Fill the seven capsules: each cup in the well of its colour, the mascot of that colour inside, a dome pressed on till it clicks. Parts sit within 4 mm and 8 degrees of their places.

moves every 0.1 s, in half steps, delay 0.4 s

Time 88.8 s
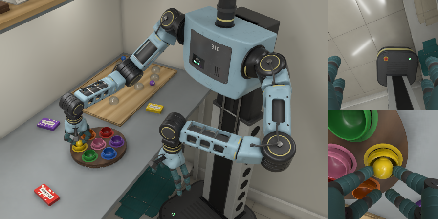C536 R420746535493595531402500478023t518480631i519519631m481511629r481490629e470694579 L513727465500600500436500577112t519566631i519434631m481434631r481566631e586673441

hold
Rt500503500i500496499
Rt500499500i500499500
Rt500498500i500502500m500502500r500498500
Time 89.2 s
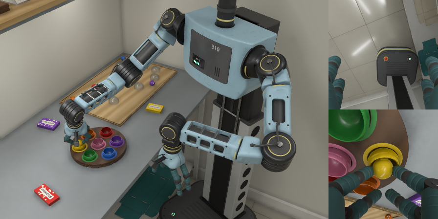C536 R420745534491591540402500478023t518480631i519519631m481511629r481490629e470692575 L513727465500600500436500577112t519566631i519434631m481434631r481566631e586673441

Rt500496500i500504500m500505500r500495500
Rt500496500i500505500m500506501r500494501
Rt500497500i500503500m500509501r500491501
Rt500499500i500502500m500509502r500491502
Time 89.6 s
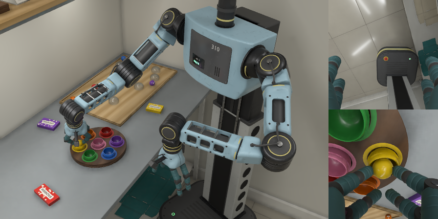C536 R420745534491591540402500478025t518479631i519520631m481511629r481490629e470692575 L513727465500600500436500577112t519566631i519434631m481434631r481566631e586673441

Rm500508501r500492501
R502500504491500499500m500506501r500494501
R501500508476500495500
R499500512463500493500
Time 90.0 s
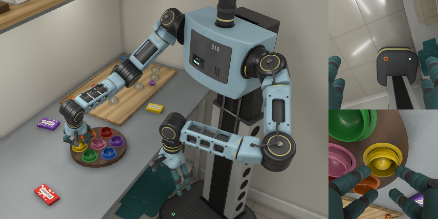C536 R420745534491591540402500478033t518475631i519524631m481517629r481483629e470692575 L513727465500600500436500577112t519566631i519434631m481434631r481566631e586673441

R500500514455500490500
R498500516451500490500
R497500515449500488500
R498498513457500491500
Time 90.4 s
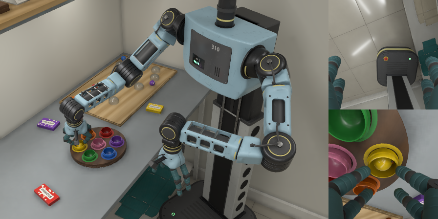C536 R420746534493594534402500478033t518475631i519525631m481524631r481476631e470693576 L513727465500600500436500577112t519566631i519434631m481434631r481566631e586673441

hold
hold
hold
hold
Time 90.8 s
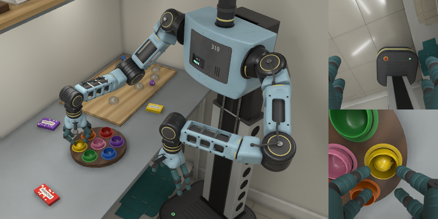C536 R420746536498600509402500478033t518475631i519525631m481524631r481476631e472697587 L513727465500600500436500577112t519566631i519434631m481434631r481566631e586673441

hold
R498498513500506500500t500499500i500501500m500502500r500498500
R493498530500512500500
R488498555500516500500
R483500579500516500500i500501500
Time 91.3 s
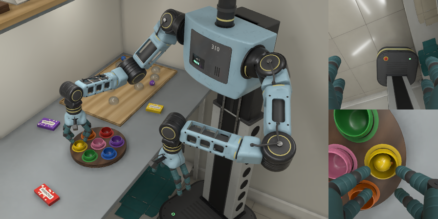C536 R420746536500600500402500478033t518475631i519525631m481524631r481476631e473698591 L513727465500600500436500577112t519566631i519434631m481434631r481566631e586673441

R478500603500518500500
R474500619500518500500
R470498628500518500500
R468498634500518500500
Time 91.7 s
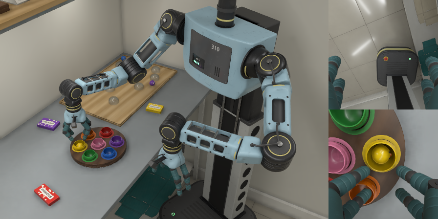C536 R418746541500600500401500484035t518474631i519525631m481526631r481474631e474699593 L513727465500600500436500577112t519566631i519434631m481434631r481566631e586673441

R467498636500518500500
R468498637502518501500
R468498637502518501500
R469498636502518501500
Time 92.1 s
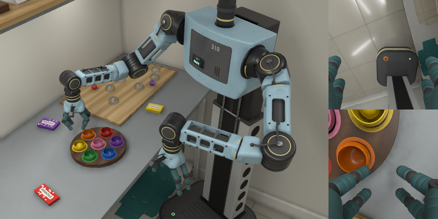C536 R413746562500600500400500494035t518474631i519526631m481526631r481474631e475699606 L513727465500600500436500577112t519566631i519434631m481434631r481566631e586673441

R468498634502516501500
R468498634500516500500
R468498634502518501500
R471498634502518501500
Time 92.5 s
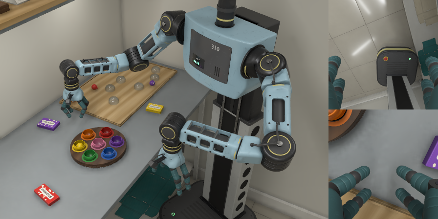C536 R408746583500600500400500504035t518474631i519526631m481526631r481474631e477696616 L513727465500600500436500577112t519566631i519434631m481434631r481566631e586673441

R472496625502518501500
R475496610502518501500
R482496588502518501500
R486498564502516501500
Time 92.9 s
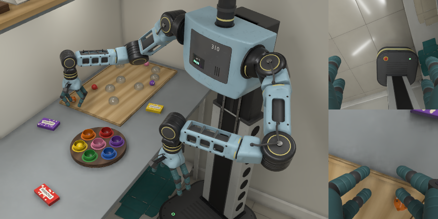C536 R402746604500600499401500514035t518474631i519526631m481526631r481474631e476692623 L513727465500600500436500577112t519566631i519434631m481434631r481566631e586673441

R494498540502512501500
hold
hold
hold
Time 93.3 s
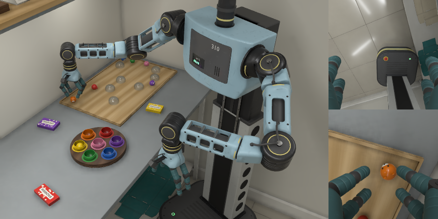C536 R398746619500600499403500523035t518474631i519526631m481526631r481474631e475689626 L513727465500600500436500577112t519566631i519434631m481434631r481566631e586673441

hold
hold
R503516500
R503532500
R503540500
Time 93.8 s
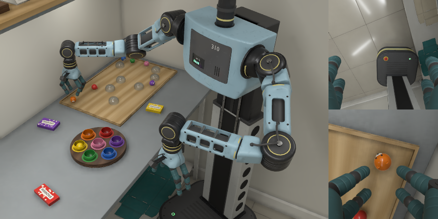C536 R398746622500600500403500526035t518474631i519526631m481526631r481474631e474688627 L513727465500600500436500577112t519566631i519434631m481434631r481566631e586673441

R502534497
R502522497
hold
hold
hold
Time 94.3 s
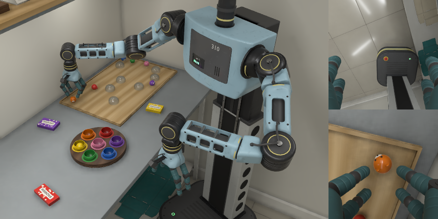C536 R398751622500600500403500526035t518474631i519526631m481526631r481474631e474689625 L513727465500600500436500577112t519566631i519434631m481434631r481566631e586673441

hold
Rt500510500i500490500m500489500r500510500
Rt500503499i500496499m500496499r500504499
Rt500504500i500496500m500497500r500503500
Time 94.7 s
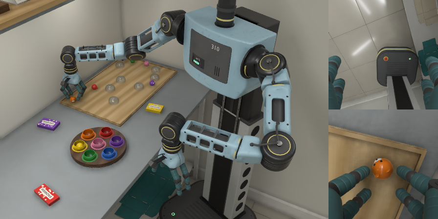C536 R398753621500600500403500526035t518474631i519526631m481526631r481474631e474689625 L513727465500600500436500577112t519566631i519434631m481434631r481566631e586673441

Rm500496500r500504500
Rt500499501i500501501m500497501r500503501
Rt500499500m500496501
Rt500501500i500499500m500499500
Rt500505498i500493498m500496498r500504498
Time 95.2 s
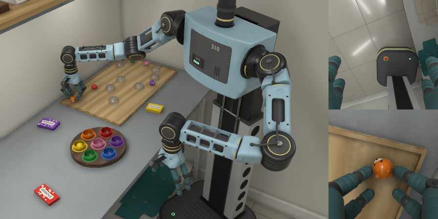C536 R398753621500600500403500526026t518479631i519521631m481521630r481479630e474689625 L513727465500600500436500577112t519566631i519434631m481434631r481566631e586673441

Rt500507498i500490497m500493497r500507497
Rt500501500i500499500m500499500r500501500
Rt500503500i500494499m500497500r500504500
Rt500505499i500492498m500496499r500505499
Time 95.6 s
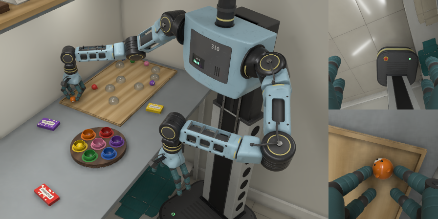C536 R398753621500600500403500526026t518479631i519521631m481517631r481482631e474689625 L513727465500600500436500577112t519566631i519434631m481434631r481566631e586673441

R503490502
R502478501t500506498i500491497m500495498r500505498
R503462500r500503499
R503452500m500498500
